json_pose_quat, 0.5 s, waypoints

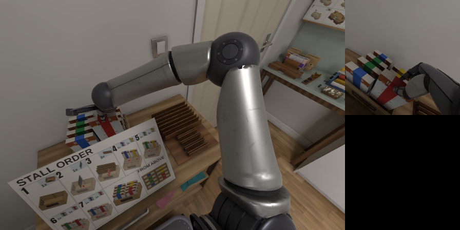R 544 28 249, 5 29 -95, 99 -14 1, 7, tips 13 26 104, 13 53 105, 5 38 53, -9 36 47. Base. Head -29 49. Camera 120 -39 649, 58 -32 -75, -48 -88 0
{"arm": {"position": [0.544, 0.028, 0.249], "rotation": [0.097, -0.745, -0.650, -0.115], "gripper": 0.007, "thumb": [0.013, 0.026, 0.104], "index": [0.013, 0.053, 0.105], "middle": [0.005, 0.038, 0.053], "ring": [-0.009, 0.036, 0.047]}, "base": [0.000, 0.000, 0.000], "head": [-0.500, 0.849]}

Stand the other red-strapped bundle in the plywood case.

{"arm": {"position": [0.541, 0.024, 0.219], "gripper": 0.000, "thumb": [0.014, 0.042, 0.099], "index": [0.015, 0.039, 0.100]}}
